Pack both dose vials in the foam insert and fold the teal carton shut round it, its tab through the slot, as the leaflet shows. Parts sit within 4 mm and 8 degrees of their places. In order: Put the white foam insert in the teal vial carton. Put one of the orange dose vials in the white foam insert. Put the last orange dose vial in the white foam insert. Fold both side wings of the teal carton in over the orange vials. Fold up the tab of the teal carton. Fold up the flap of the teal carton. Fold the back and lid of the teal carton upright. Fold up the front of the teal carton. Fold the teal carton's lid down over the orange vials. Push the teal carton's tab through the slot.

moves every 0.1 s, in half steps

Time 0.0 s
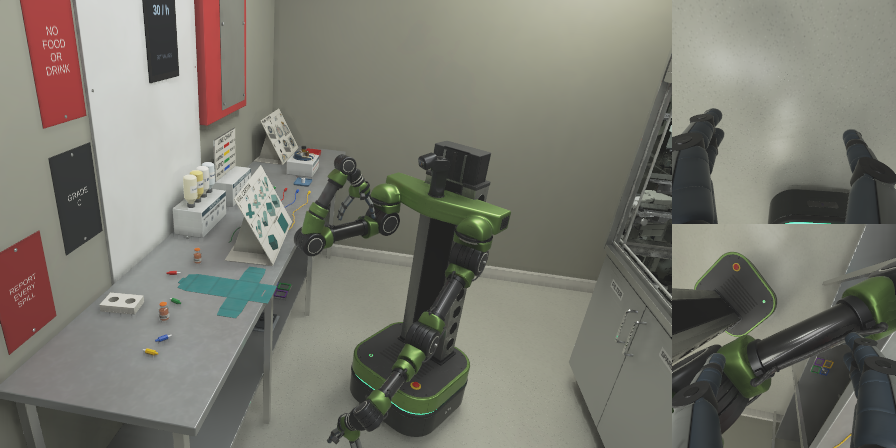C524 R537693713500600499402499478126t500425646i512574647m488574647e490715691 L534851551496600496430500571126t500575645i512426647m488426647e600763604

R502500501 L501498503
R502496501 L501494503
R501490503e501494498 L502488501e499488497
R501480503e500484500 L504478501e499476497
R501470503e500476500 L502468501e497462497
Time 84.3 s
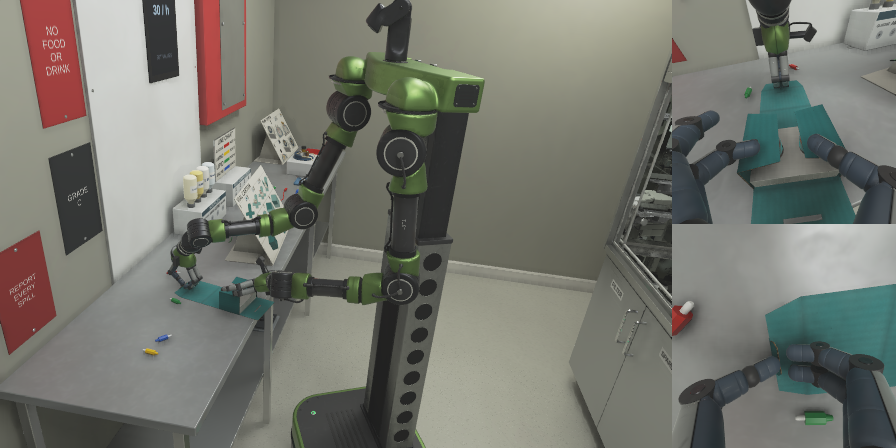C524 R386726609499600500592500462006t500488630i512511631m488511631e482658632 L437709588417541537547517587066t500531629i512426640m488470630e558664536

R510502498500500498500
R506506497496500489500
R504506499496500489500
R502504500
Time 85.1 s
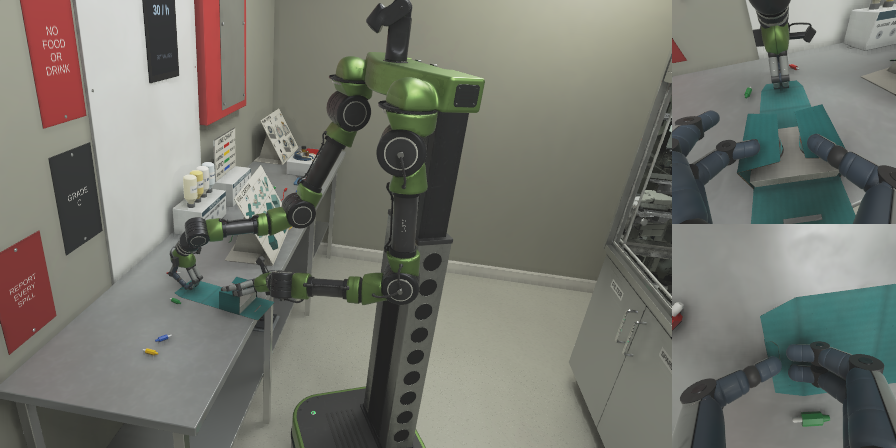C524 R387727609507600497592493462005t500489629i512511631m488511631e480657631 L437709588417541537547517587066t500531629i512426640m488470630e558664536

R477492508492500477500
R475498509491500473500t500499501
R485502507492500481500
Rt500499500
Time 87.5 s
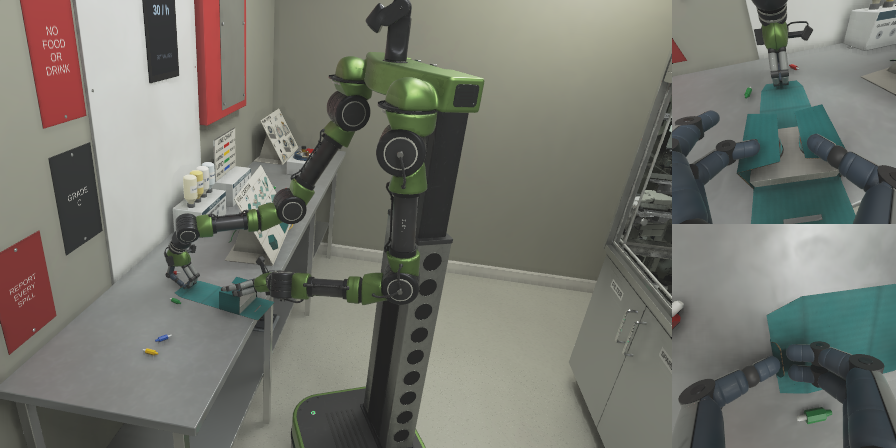C524 R385727609516599494591483463006t500488630i512511631m488511631e473653631 L437709588417541537547517587066t500531629i512426640m488469630e558664536

R508504499512500530500t500501500
R507500497512500532500
R506498497512500532500t500502500
R506496497512500530500
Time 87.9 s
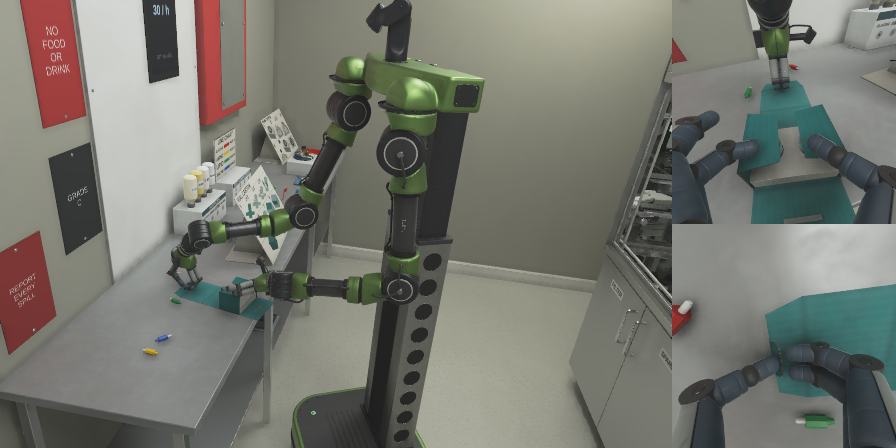C524 R386727609496600501592504462007t500487631i512511631m488511631e483658632 L437709587417541537547517587066t500531629i512426640m488469630e558664536

R506494499512500530500t500503499
R506492499509500527500
R508488499505500517500t500503498
R509484496
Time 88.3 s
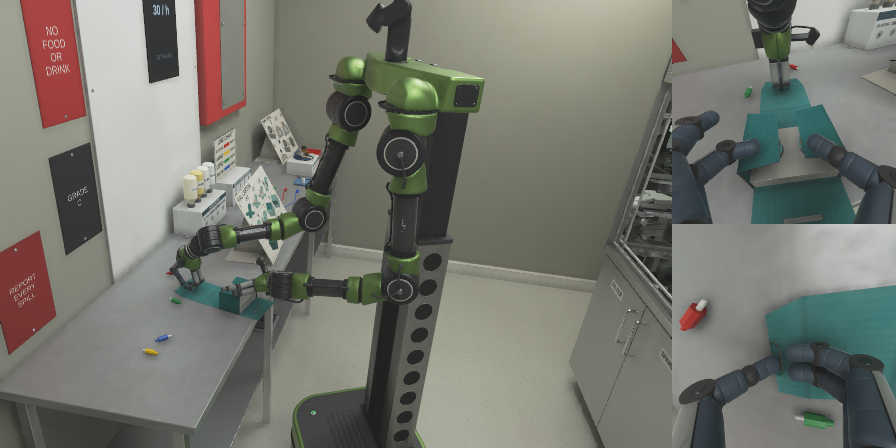C524 R386725609482598506591519463008t500486631i512511631m488511631e490661633 L437709587417541537547517587066t500531629i512426640m488469630e558664536

R511480496499500496500t500504497
R515478495498500488500
R519478494495500483500t500506496
R523480492492500481500t500508496
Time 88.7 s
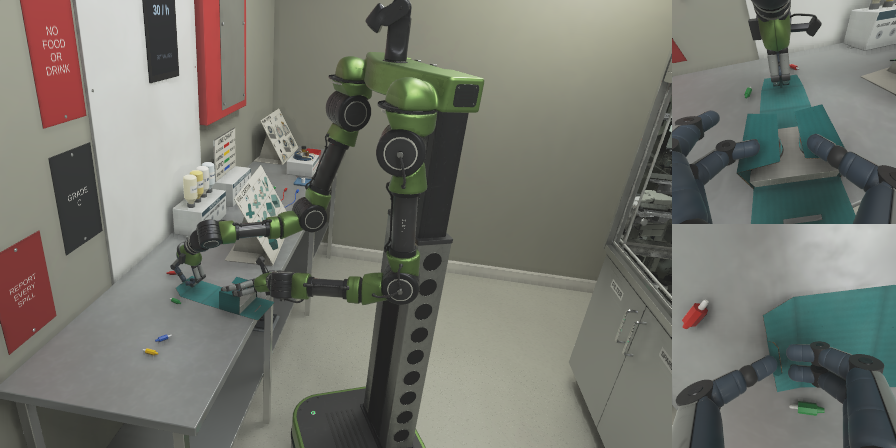C524 R388722608489599504592512462008t500486630i512511631m488511631e490661633 L437709587417541537547517587066t500531629i512426640m488469630e558664536

R523484492492500479500t500508495
R521488492492500479500
R513494495495500485500
Rt500503499
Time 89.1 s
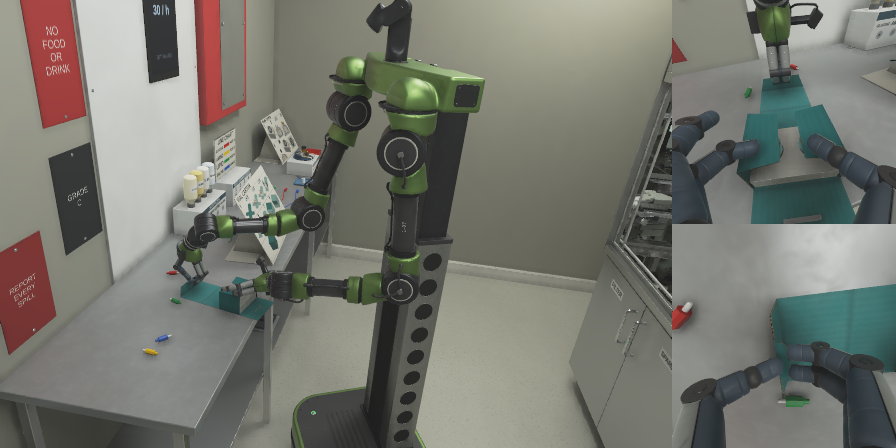C524 R392720607500600500593500462004t500490627i512511631m488511631e488660633 L437709587417541537547517587066t500531629i512426640m488469630e558664536

Rt500502500
R502500500
Rt500501501
Rt500500501
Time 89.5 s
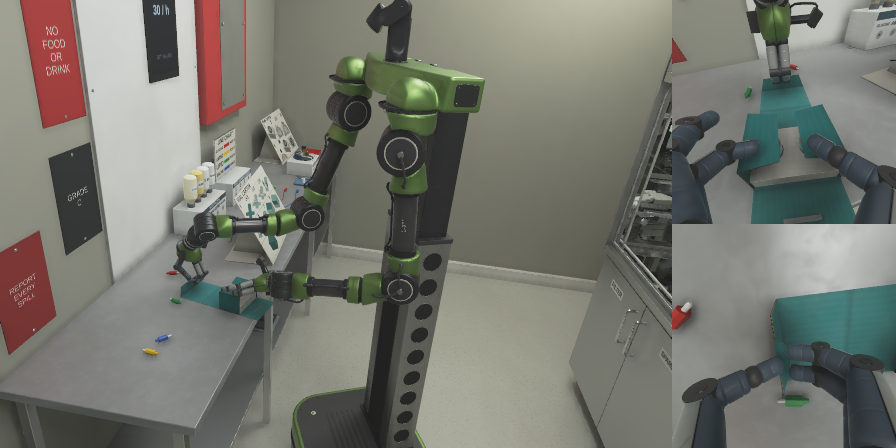C524 R392720607500600500593500462003t500491628i512511631m488512631e488660633 L437709587417541537547517587066t500531629i512426640m488469630e558664536

Rt500499501
hold
R502500500t500495501i500502500m500502499
R502496500497498494500t500485501i500511500m500511500
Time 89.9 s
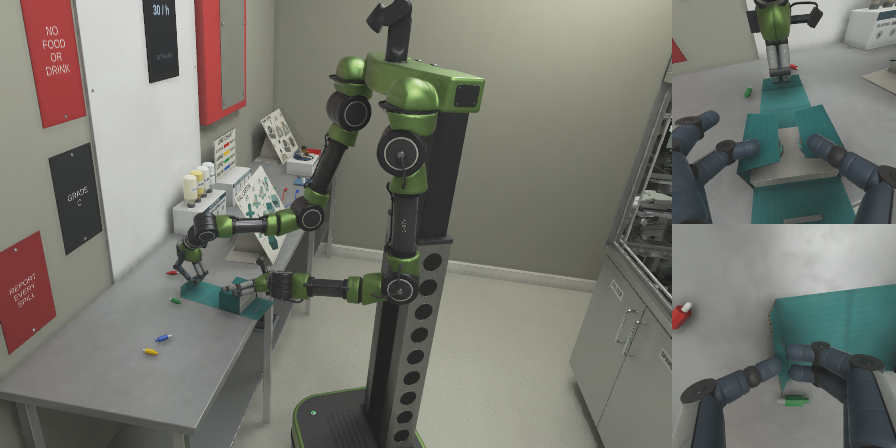C524 R392719607500600500593500462005t500489629i512511631m488511631e488660633 L437709587417541537547517587066t500531629i512426640m488469630e558664536

R502492500495496485500t500475501i500518500m500518500
R490500502491496475500t500465508i500526509m500525509
R479512506488498470500t500471511i500521512m500521512
R485514505488500468500t500488510i500514510m500514510
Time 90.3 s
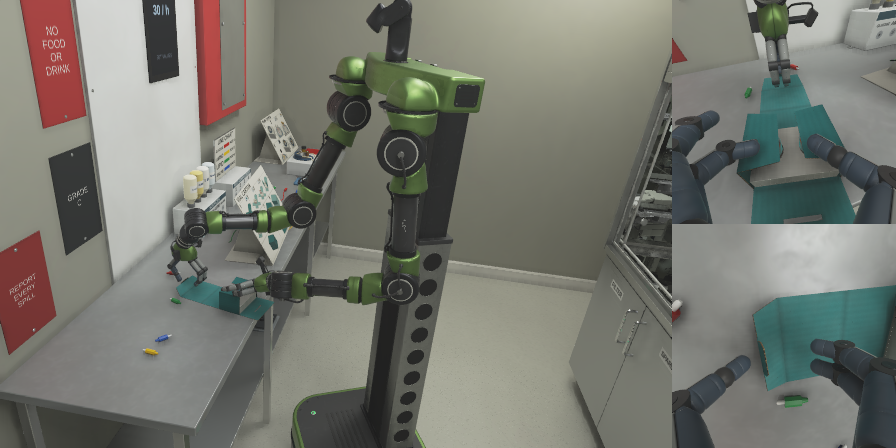C524 R391720607513599496592486464061t500457636i512535638m488534638e481657632 L437709587417541537547517587066t500531629i512426640m488469630e558664536

R500510502488500470500t500500506
R519502494489500474500t500506502i500502501m500502501
R533498490492500479500
R532494488495500485500
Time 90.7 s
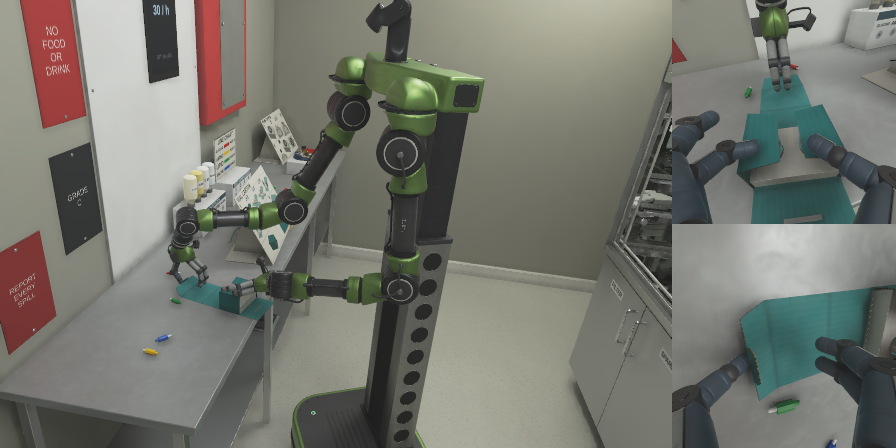C524 R393721606530595489588468466067t500457641i512541642m488541642e474654631 L437709587417541537547517587066t500531629i512426640m488469630e558664536

R528490489496500489500
R521472492496500491500
R517450495497500493500
R519426492
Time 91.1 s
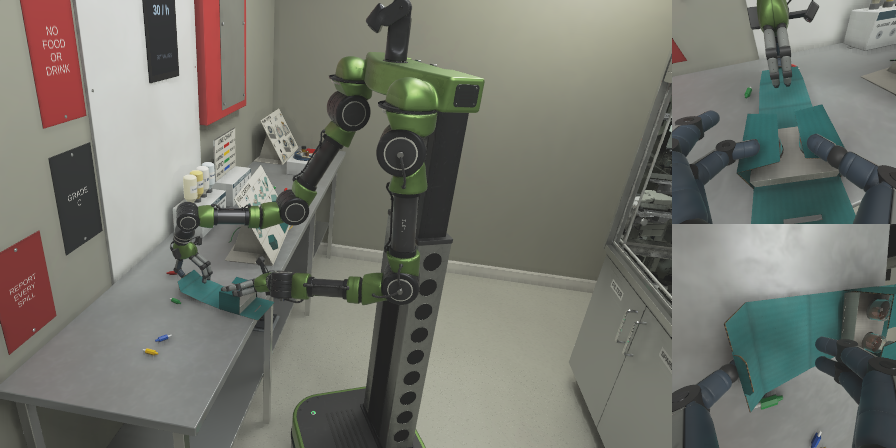C524 R397717605536592487586462467066t500457641i512541642m488541642e475654631 L437709587417541537547517587066t500531629i512426640m488469630e558664536

R530410488
R548400483500500500500
R563398478502500502500
R580404471503500506500t500501500
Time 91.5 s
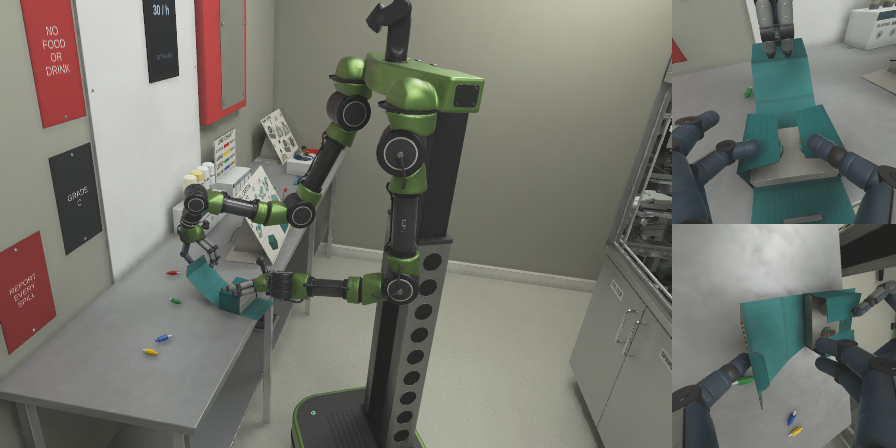C524 R404699602535593487586462466066t500457641i512541642m488541642e480657631 L437709587417541537547517587066t500531629i512426640m488469630e558664536

R593416466503500507500
R601436463504500509500
R603452462506500511500
R589472467504500509500
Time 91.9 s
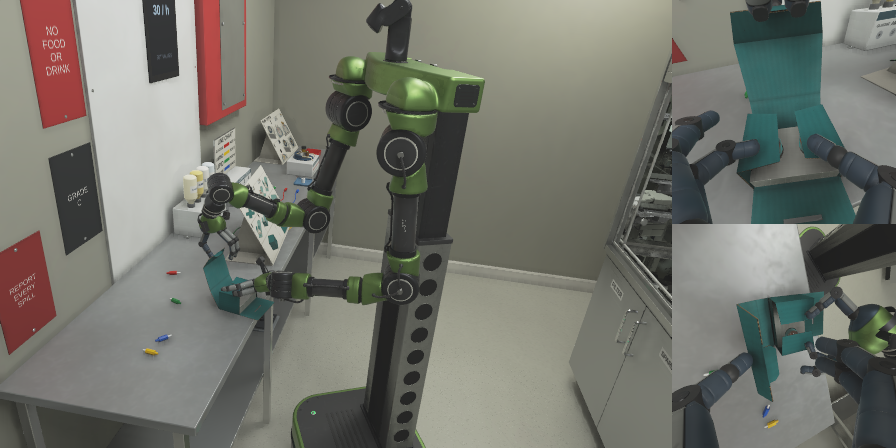C524 R424686595527596490589471465066t500458641i512541642m488541642e492661632 L437709587417541537547517587066t500531629i512426640m488469630e558664536

R565484476503500506500
R509484482500498500500
R451478487499496496500
R403470504496496491500
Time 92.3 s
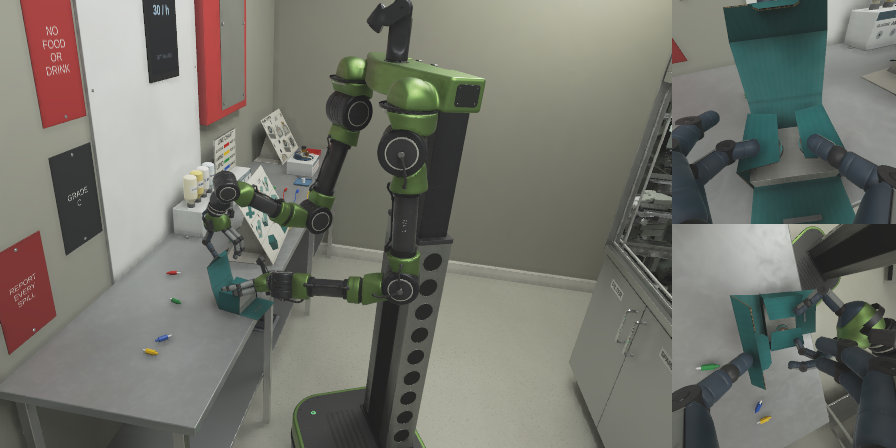C524 R423682592527596490590471467066t500458641i512541642m488541642e494661631 L437709587417541537547517587066t500531629i512426640m488469630e558664536

R381470527495498487500
R374488542493500487500
R373512549493500487500
R377538550494500489500
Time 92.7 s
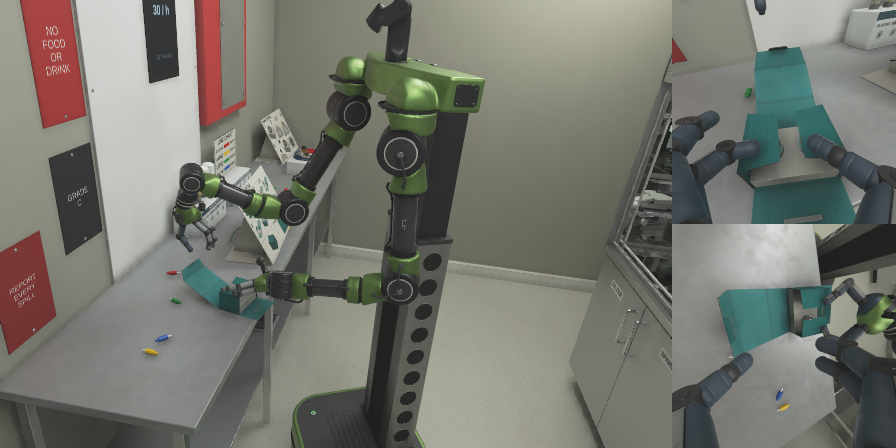C524 R401681598536592487587461468066t500458641i512541642m488541642e474653628 L437709587417541537547517587066t500531629i512426640m488469630e558664536

R381558547496500489500
R392578543497500493500
R405594536497500496500
R430608528
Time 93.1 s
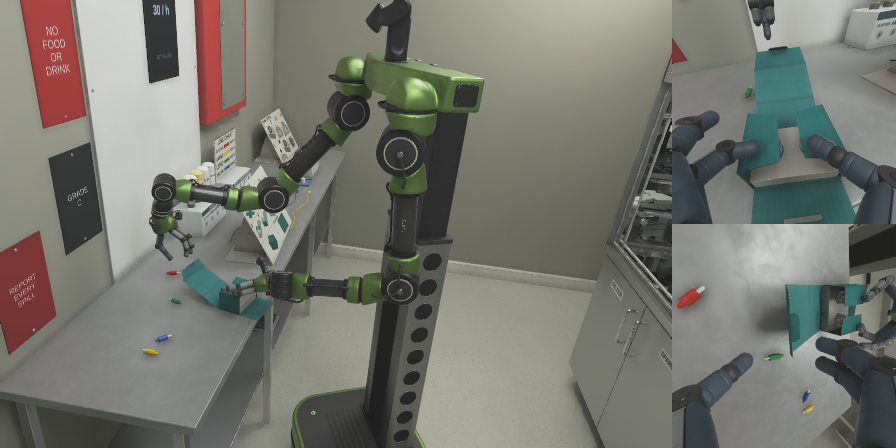C524 R381696606542589485584455469066t500458641i512541642m488541642e458643629 L437709587417541537547517587066t500531629i512426640m488469630e558664536

R457616518501502506500
R487612505501502508500
R509600496502500510500
R515568493
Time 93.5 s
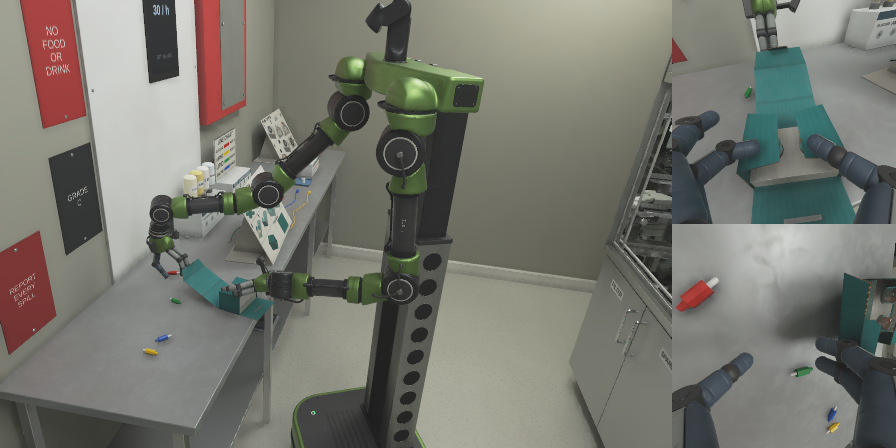C524 R379715607540591486585458469066t500458641i512541642m488541642e454639629 L437709587417541537547517587066t500531629i512426640m488469630e558664536

R511534496
hold
R502502500
hold
R504500499
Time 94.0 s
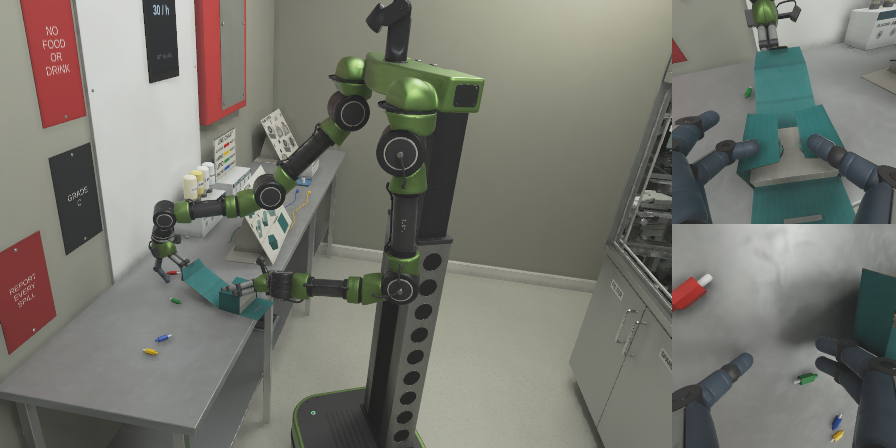C524 R379717607538591486586459469066t500458641i512541642m488541642e455641629 L437709587417541537547517587066t500531629i512426640m488469630e558664536

R511500496500502498500 L504510501503500504500
R523500492499502494500 L504508501506500509500
R534482487496502489500 L504508501507500513500
R544460484495500487500 L504506499507500513500i500494499
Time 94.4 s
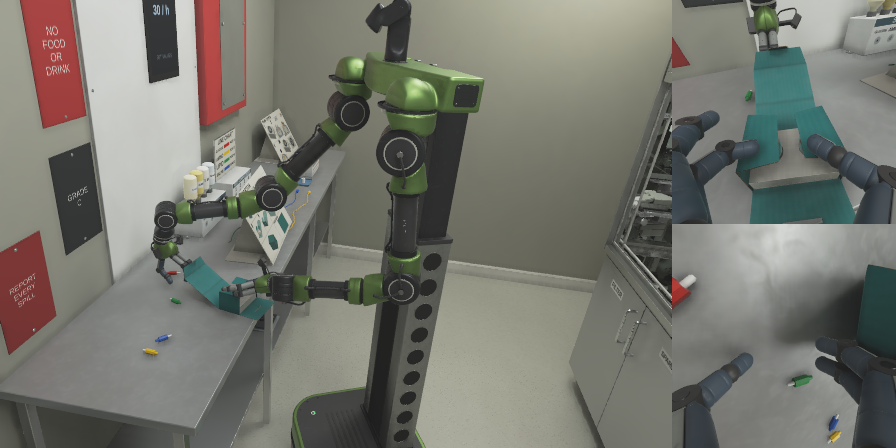C524 R383717605541590485584456468066t500458641i512541642m488541642e457642629 L437709587415536538546518587066t500531629i512426640m488469630e559664536

R557442479496500489500 L504504499507500513500
R572436474496500491500 L504504501509500515500i500494499
R588436469 L504504501509500515500i500494499
R597440465 L504504501509500515500i500494499
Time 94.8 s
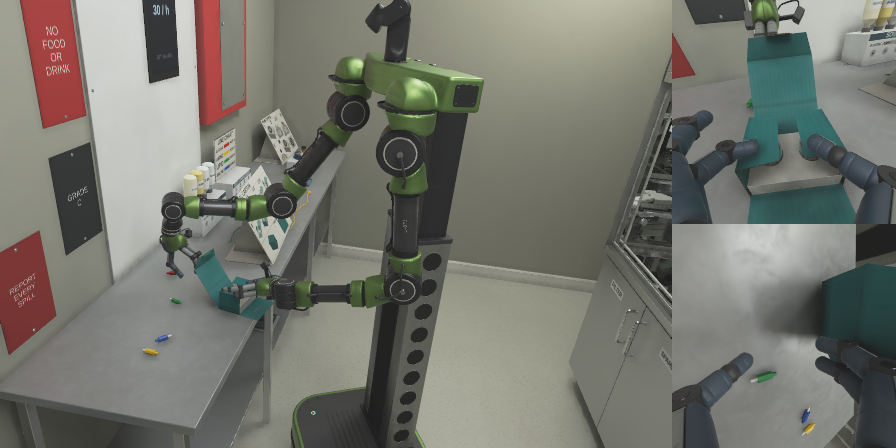C524 R394706601546587482582451469066t500458641i512541642m488541642e466649630 L438709588412527539544518588070t500531629i512419639m488469630e560664536

R605456462 L504502501507500515500i500494498
R606472460 L504502501507500515500i500494498
R599488463499500494500 L504502501507500515500i500494498
R587498467498500490500 L504502501507500515500i500494498
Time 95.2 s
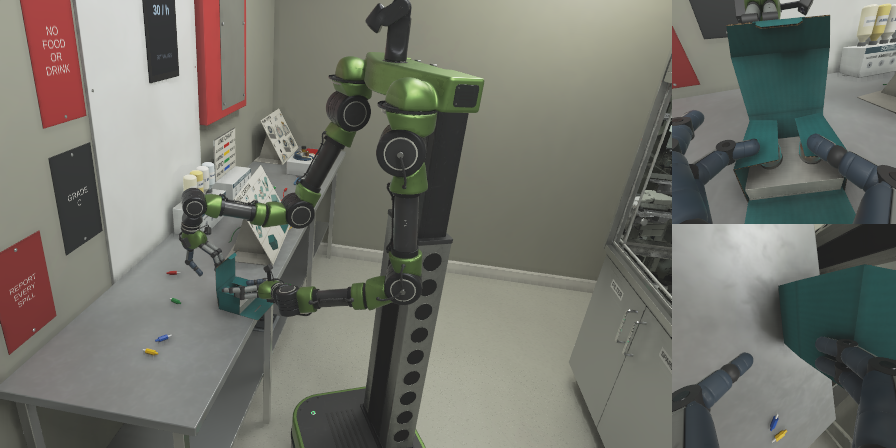C524 R413700594546587482581451469066t500458641i512541642m488541642e481657630 L438708588410517540542518589073t500531629i512412637m488469630e560664536

R574508474495500483500 L504502501i500494497
R563516478492500477500 L502502502503500506500i500494497
R554522482489500474500 L502502502i500494497
R546526485491500475500 Li500494497
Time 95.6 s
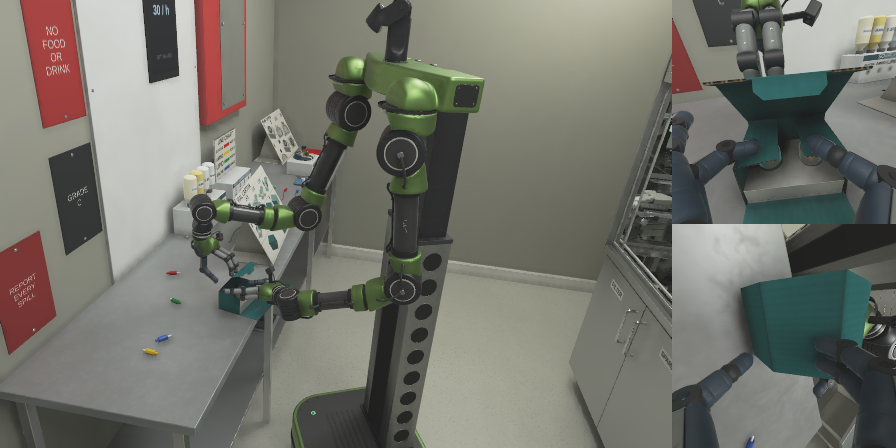C524 R425702589556580479575440472065t500458641i512541642m488541642e485659630 L438708588409512540541518589077t500531629i512404633m488469631e560664536

R535524489497500493500 Li500494496
R523520492505500513500
R513512495508500521500 L502494502
R508506499507500517500 L502486500
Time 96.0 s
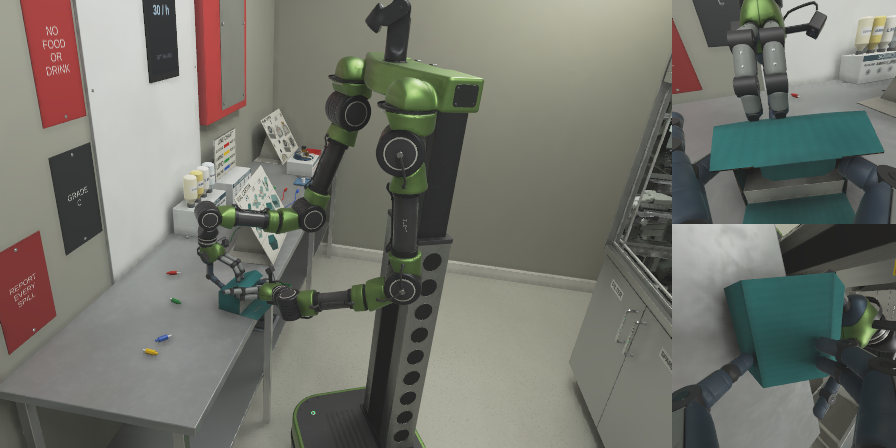C524 R430706588556580479575440472065t500458641i512541642m488541642e490660631 L438708588409512540542518589080t500531629i512399630m488469631e560664536

R504502499504500509500i500501501 L500484500i500498498
hold
hold
hold
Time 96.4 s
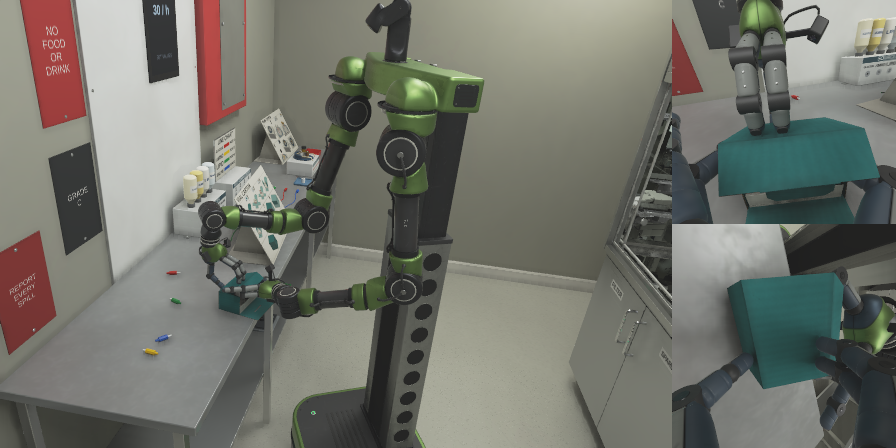C524 R430706587552583481578445470066t500458641i512541643m488541642e491661632 L438706588409512540542518589081t500531629i512397628m488470631e561664536

hold
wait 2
R502498502 L510498498
R505496503 L520498496
L533500490
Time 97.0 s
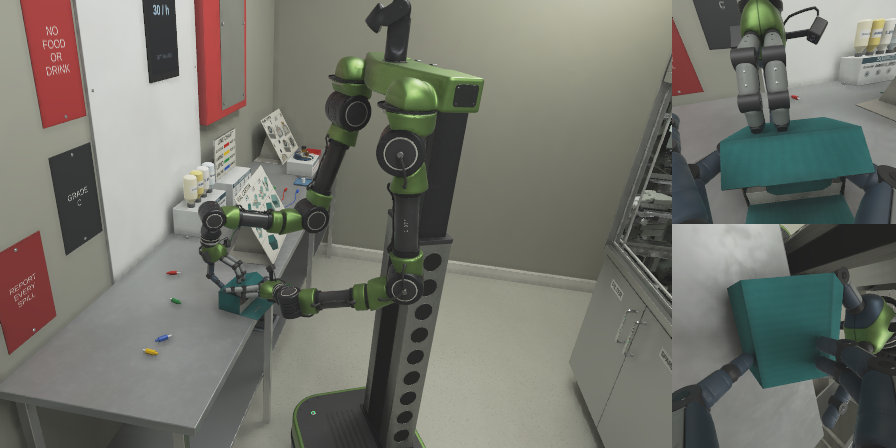C524 R430706587552583481578445470066t500458641i512542643m488541642e492661632 L439706587409512540542518589081t500531629i512397628m488470631e562664536

Ri500499499 L544504486
L559510479
R502502500 L569516475496500499500
R502502500501498504500 L575528463479492484500
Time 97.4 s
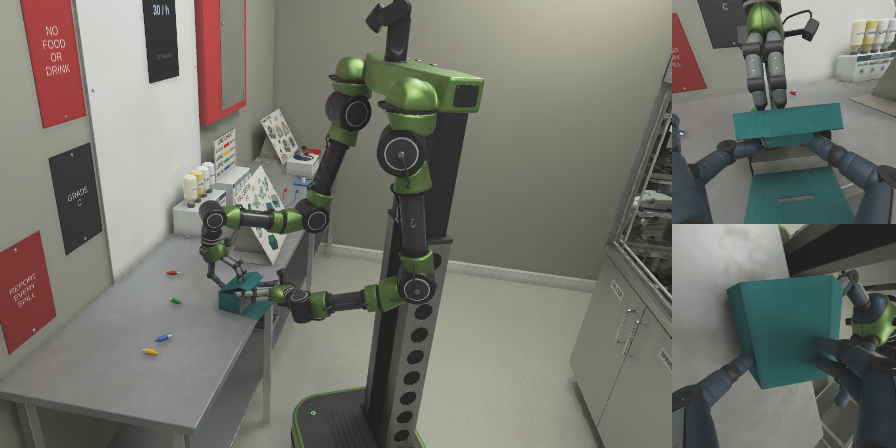C524 R430706588552583481578445470066t500458641i512541642m488541642e492661632 L449708584409512540542518589081t500531629i512397628m488470631e570662535

R502502500501498506500 L570538452460482471500
R504502499501500506500 L552546443452472470500
R504502501501500506500 L532550441455466480500
L514556446459466489500
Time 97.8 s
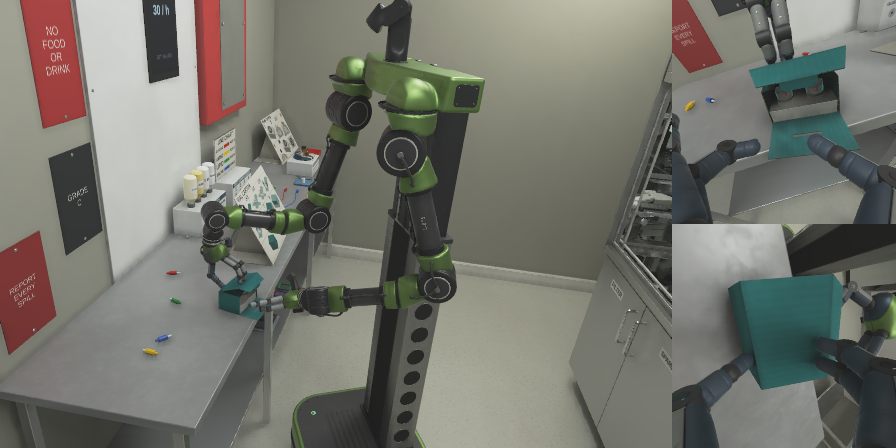C524 R431707587549585482580448470066t500458641i512541642m488541642e493661632 L459717574409535521533535588081t500531629i512397628m488470631e582658531

L502558457464468493500
Ri500501501 L496550476471474495500
L487536496477480498500
L477520508
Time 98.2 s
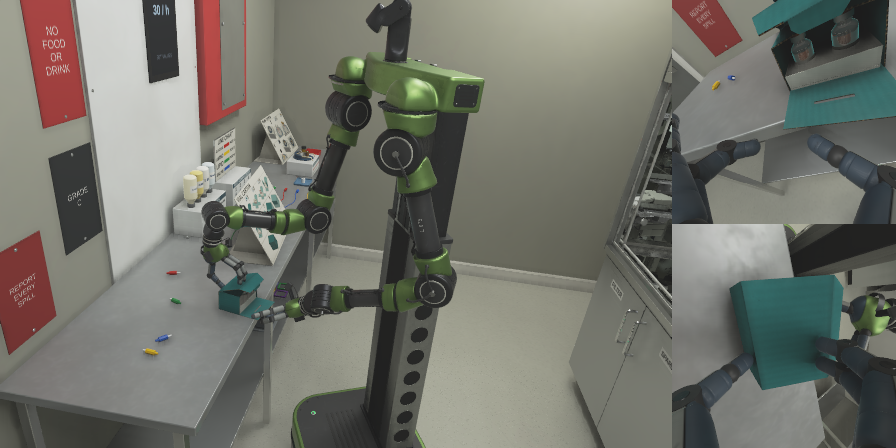C524 R430707588548586482580448470066t500458641i512541643m488541642e493661632 L458726568408540498520551584081t500531629i512397628m488470631e579659526

L470506514
L476488511
L485472507
R502498500 L491458504
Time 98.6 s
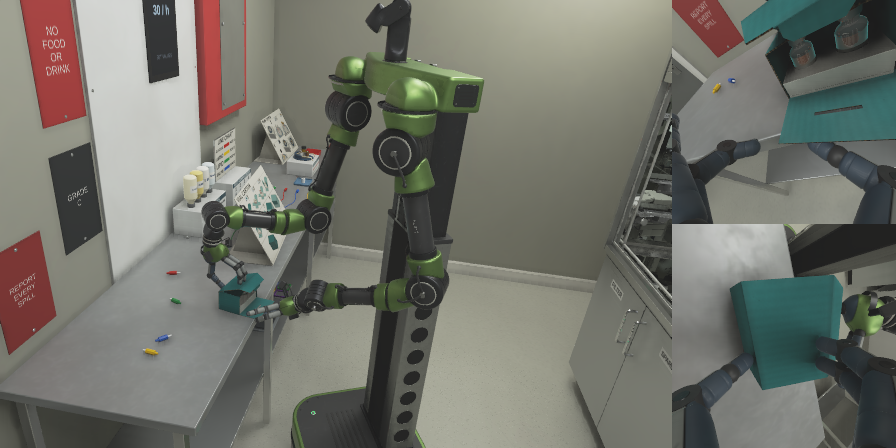C524 R430707588548586482580448470066t500458641i512541643m488541642e494661632 L454725570408540495519553583081t500532629i512397628m488470631e575660526

L491454504
L483456507
L476462511
L470470514
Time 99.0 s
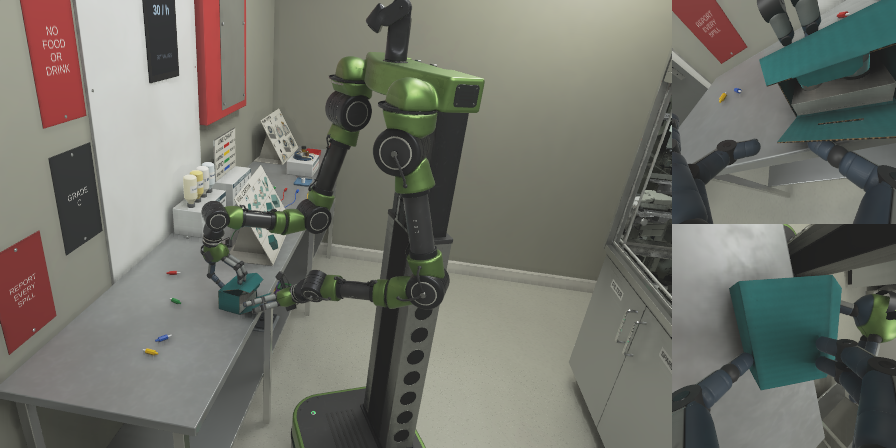C524 R431707587548586482580448470066t500458641i512541643m488541642e493661632 L451718570409540495519553583081t500532629i512397628m488470631e574660526

Ri500499499 L468480514
R502500502500500502500 L470492514
R504500501501500504500 L474502511
R506504499503500507500 L479508508
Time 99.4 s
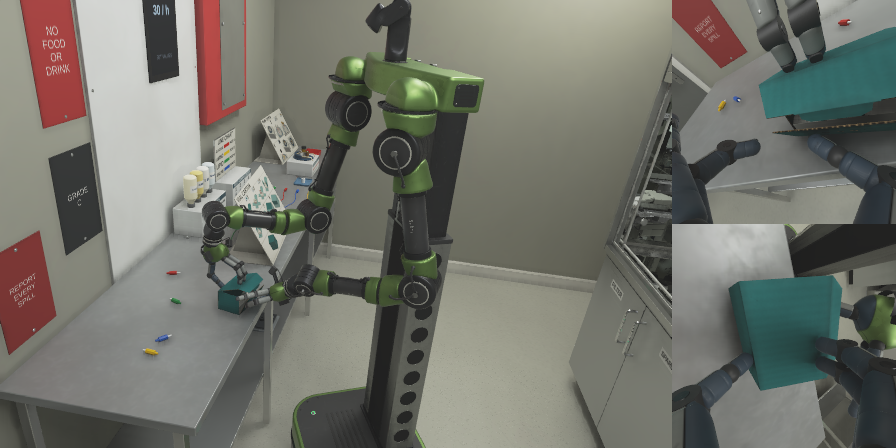C524 R430707588548586482581449470066t500458641i512541642m488541642e494662632 L445715573408540495519553583081t500532629i512397628m488470631e570662529

R506508499505500513500 L487512507
R508510499507500517500i500500501m500500501 L493512503
R508510499508500521500 L496510503
R508510499508500521500 L496508503
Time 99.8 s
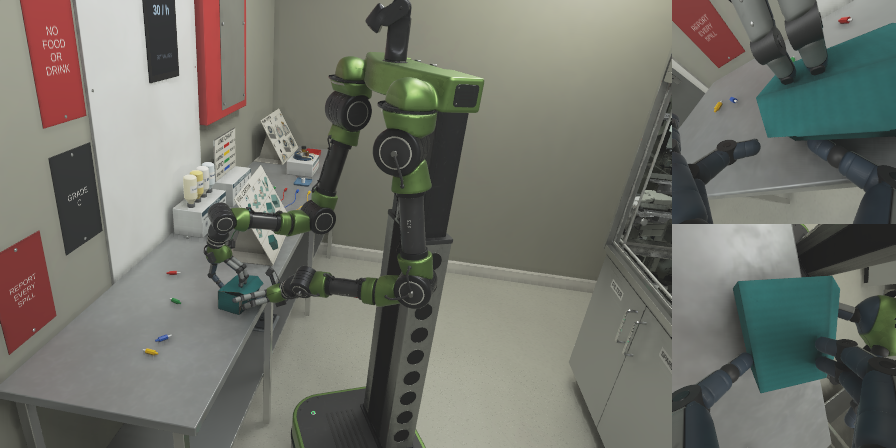C524 R431708587539591486585458468066t500458641i512541643m488541643e498663633 L443718574409540495519553583081t500531629i512397628m488470631e567662530

R508510499508500521500 L496504503
R506508499506500519500 L494500503
R506506499505500515500
R504504499504500509500
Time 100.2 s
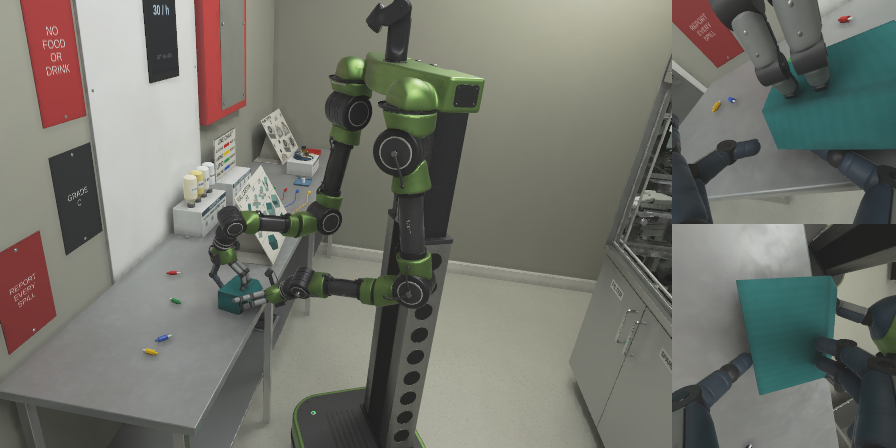C524 R432710587528596490590470467066t500458641i512541643m488541643e503664635 L442718574409540495519553583081t500531629i512397628m488470631e566663530

Rt500500501
Ri500501500
hold
Rt500501500i500501499m500500499
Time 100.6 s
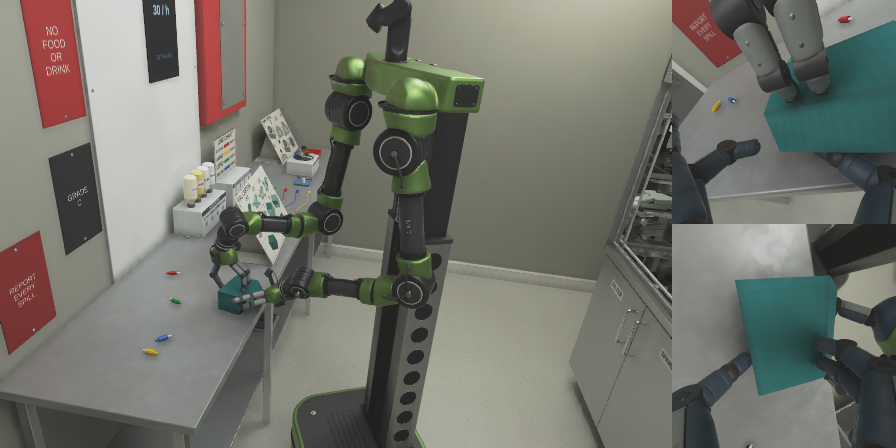C524 R432710587526596491590472467067t500457642i512541643m488541643e503664635 L442718574409540495519553583081t500531629i512397628m488470631e566663530

hold
R502502502501502504500
R502504502501502506500
Rt500501499m500499500
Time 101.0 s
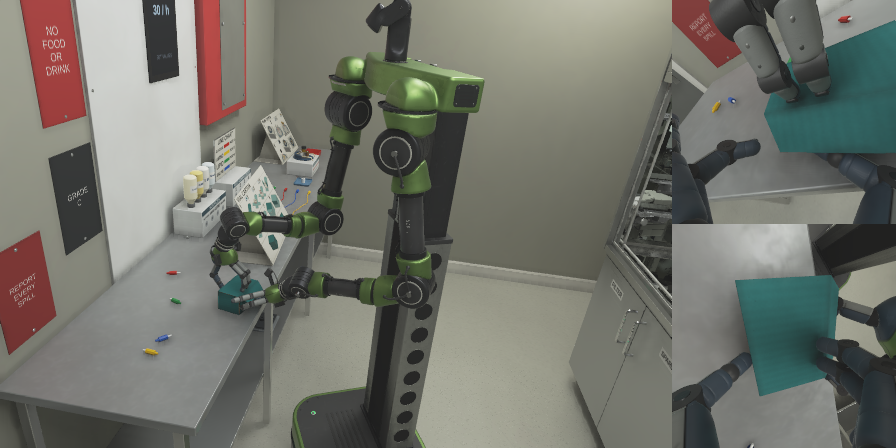C524 R432710587525596491590473466067t500457642i512542642m488542642e504664635 L442718574409540495519553583081t500531629i512397628m488470631e566663530

Ri500499501
Rt500501499
Rm500498501
Rt500501500
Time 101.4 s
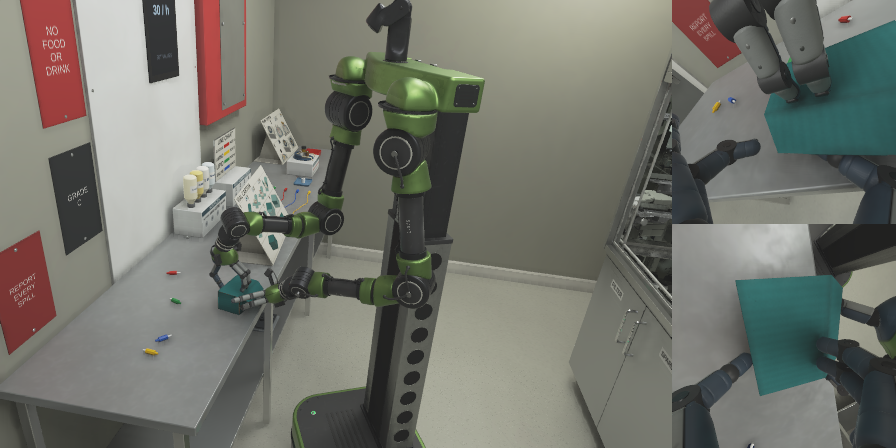C524 R432710587524597491590474466067t500458641i512542642m488542642e504664635 L442718574409540495519553583081t500531629i512397628m488470631e566663530

L502500500
Ri500498501 L513502495
R502504502500500500500 L529504490
L544498486
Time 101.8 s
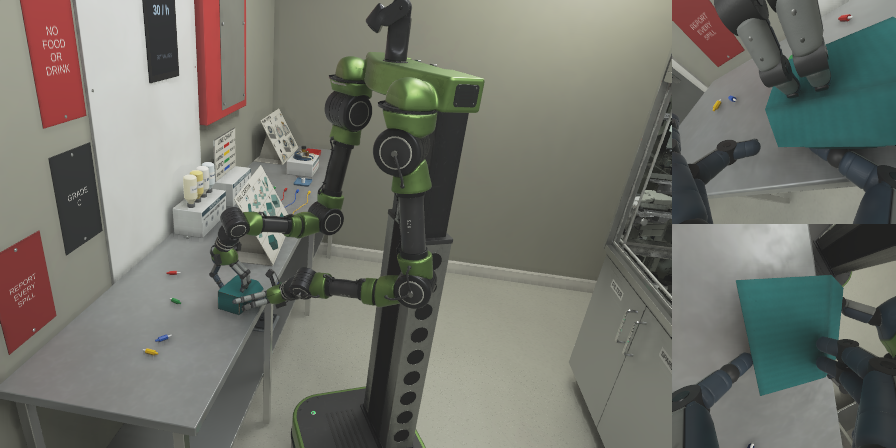C524 R431710587524597490590474466067t500458641i512542643m488542643e504664635 L443718574409540495519553583081t500531629i512397628m488470631e568662529

Rm500497501 L548488483
R504502499 L540470486
Rt500500501m500497500 L525454491
Rm500497500 L508446499
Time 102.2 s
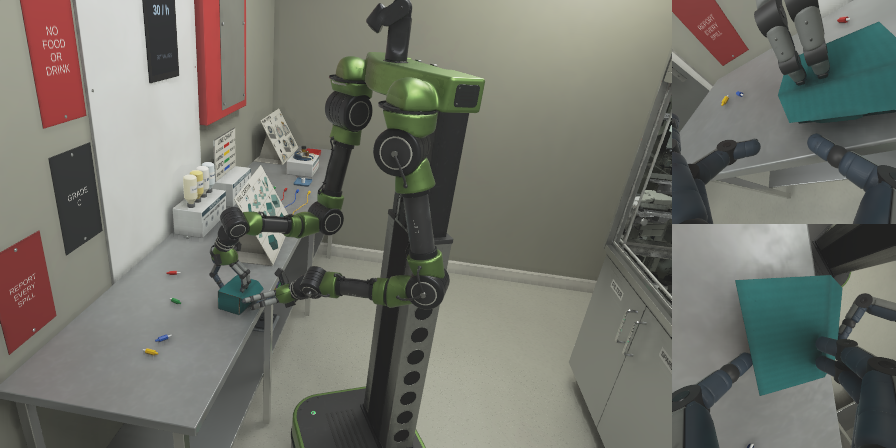C524 R432710587525596490590473466066t500458641i512541643m488541643e504664635 L451714571409540495519553583081t500531629i512397628m488470631e575660526

R502504502 L494448503
Rt500501500i500498500 L483464507
L476484511
R502504502500500500500 L476506511
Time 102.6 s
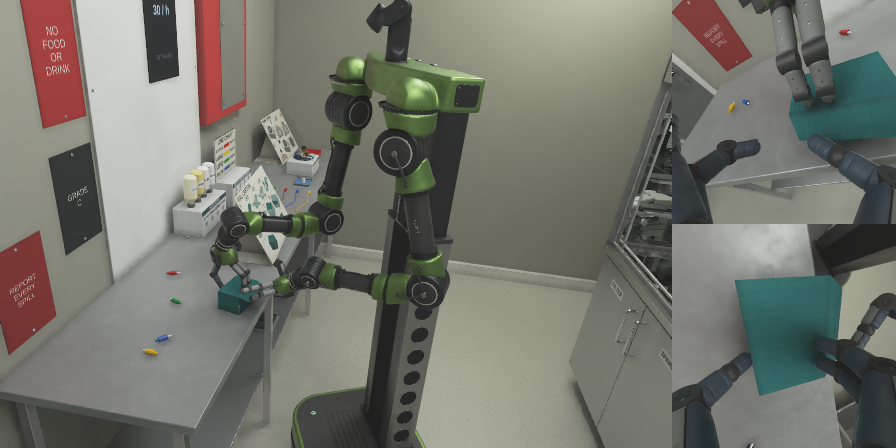C524 R432710587525596490590473466066t500458642i512541643m488541643e504664635 L449707572409540495519553583081t500531629i512397628m488470631e574660527

R502504502500500498500m500497499 L480518510
R500502502499500496500 L485520507
R500500502497500494500 L487514507
R500500502497500494500m500499500 L491506504
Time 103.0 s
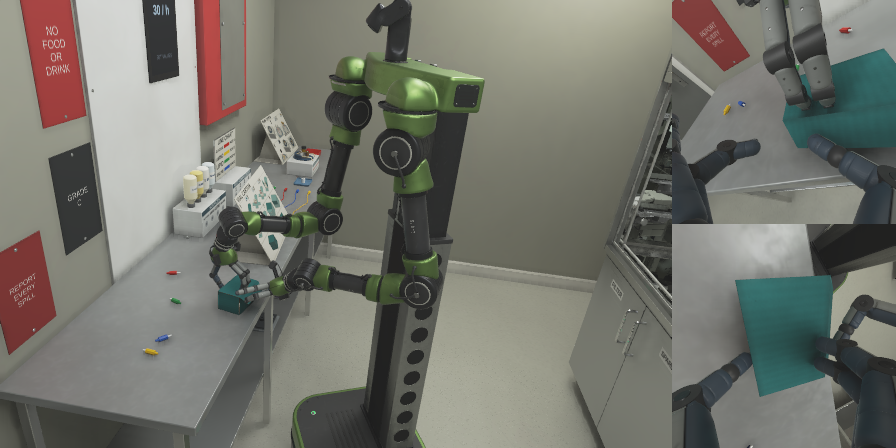C524 R431710587527596490590471466065t500458642i512541643m488539642e503664635 L445710573408540495519553583081t500531629i512397628m488470631e571662528

Rm500501501 L493498503
Rm500502501 L494496503
Rt500501499m500502500 L494496503
L496498503
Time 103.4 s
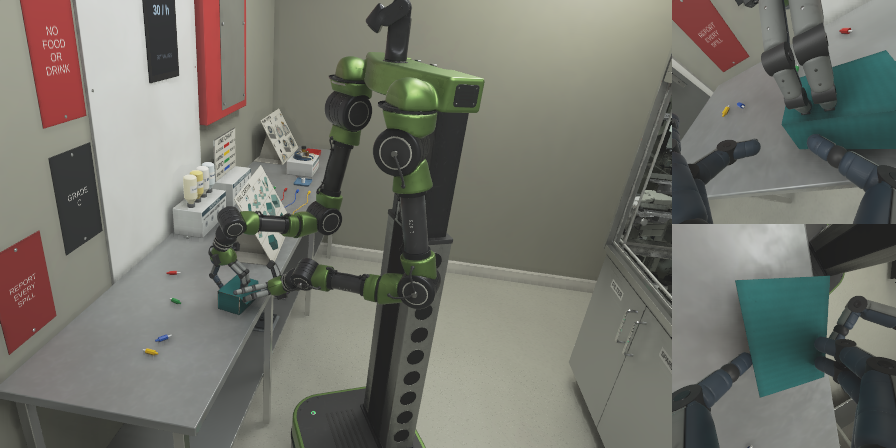C524 R431710587529595489589469467065t500457642i512540643m488540643e502664635 L444710573409540495519553583081t500531629i512397628m488470631e570662529

hold
Rt500502500
Ri500500499
Ri500501499
R502498500
R502498500500500498500t500503500i500501500 L500496502
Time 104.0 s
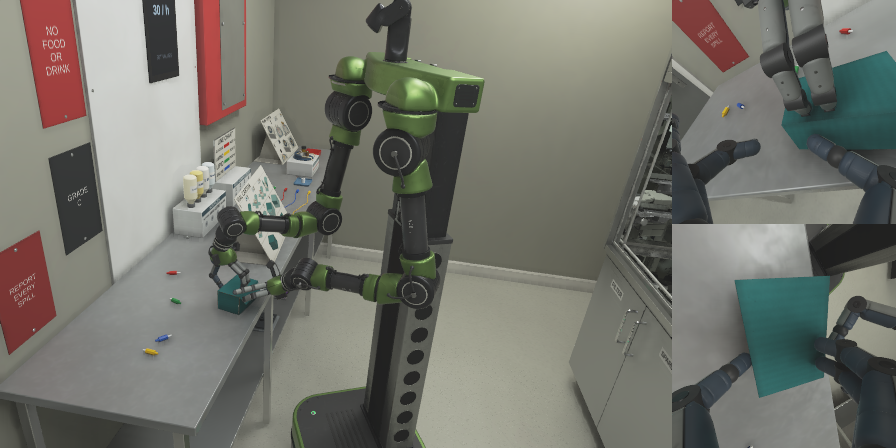C524 R431711587529595489589469467066t500457641i512540642m488541642e502664635 L443710574409540495519553583081t500531629i512397628m488470631e569662529

R502498500499500496500
L498496502
R502498502
hold
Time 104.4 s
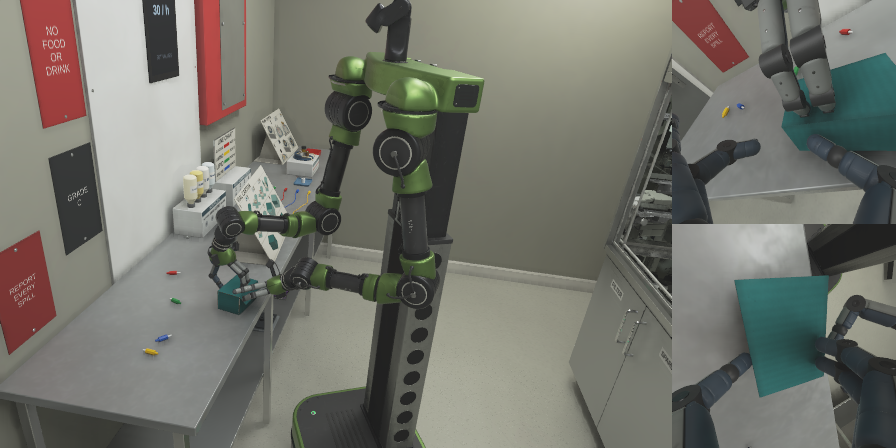C524 R431710587530595488589468467066t500458641i512541642m488541642e502663635 L443710574409540495519553583081t500531629i512397628m488470631e569662529

L498498500
hold
hold
hold
R504500499500500502500 L502506500
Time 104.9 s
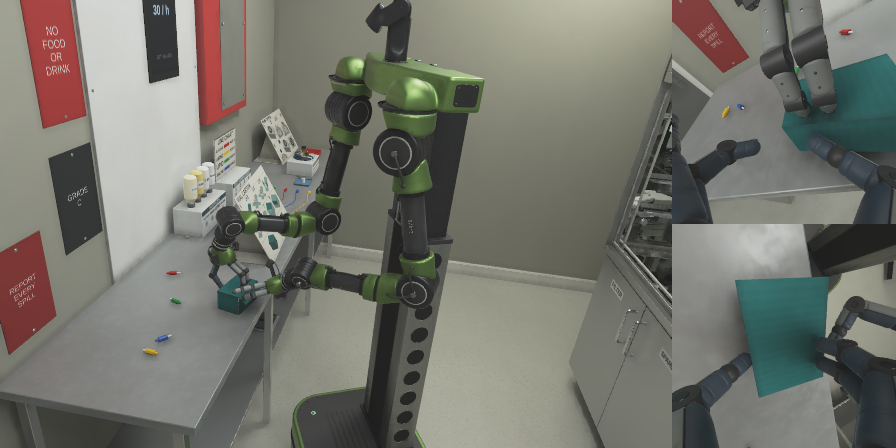C524 R431710587530595488589467467066t500457641i512541642m488541642e502663635 L443710574409540495519553583081t500531629i512397628m488470631e569662529

L504512499
R504500499500500502500 L506518499
R502500500500500502500 L508518499
Rt500503500 L504510499
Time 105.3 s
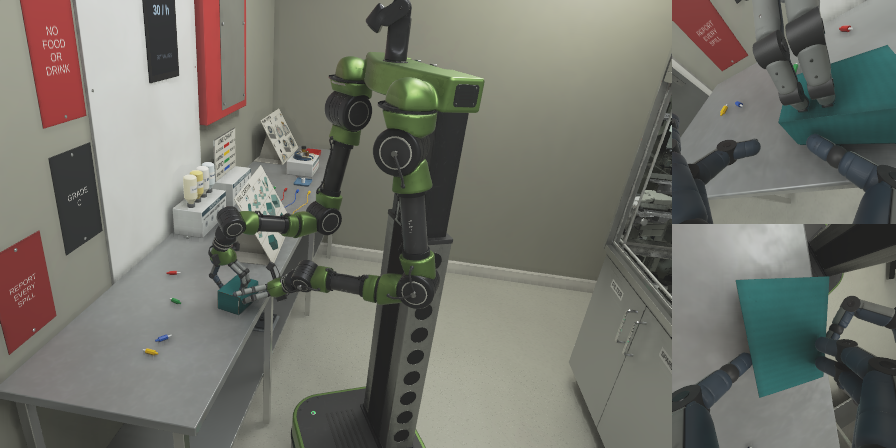C524 R431710587529595489589469467066t500458641i512541642m488541642e502664635 L444712573409540495519553583080t500531629i512397628m488470631e569662529

L500500500
L498494502
L496492503
L498492502
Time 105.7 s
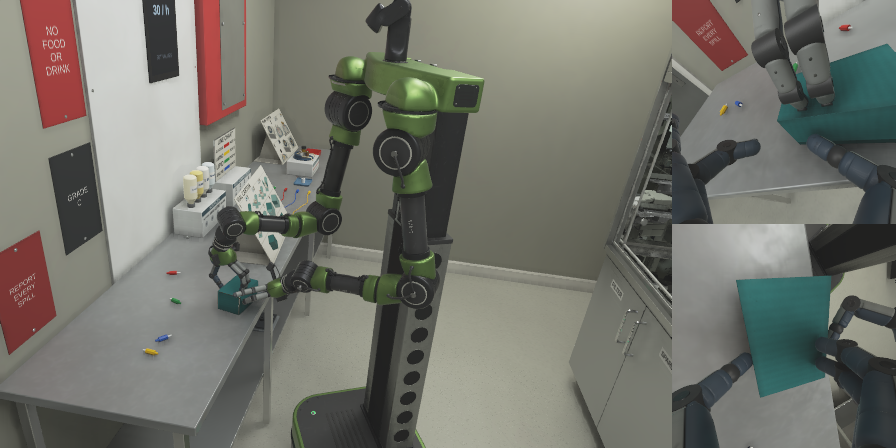C524 R431711587529595489589469467065t500458641i512541642m488541642e502664635 L444712573409540495519553583080t500531629i512397628m488470631e569662529

hold
hold
hold
L498498502
L496498503
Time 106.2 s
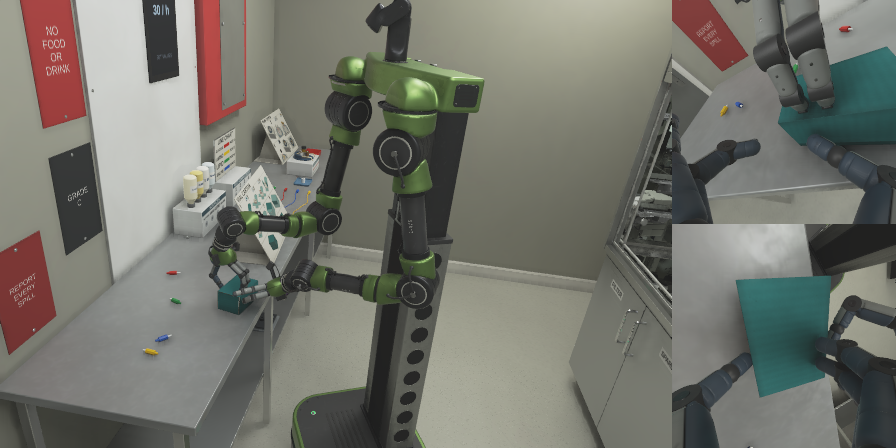C524 R431710587529595489589469467066t500458641i512541642m488541642e502664635 L443712574409540495519553583080t500531629i512397628m488470631e569662529

hold
L496500503
hold
hold
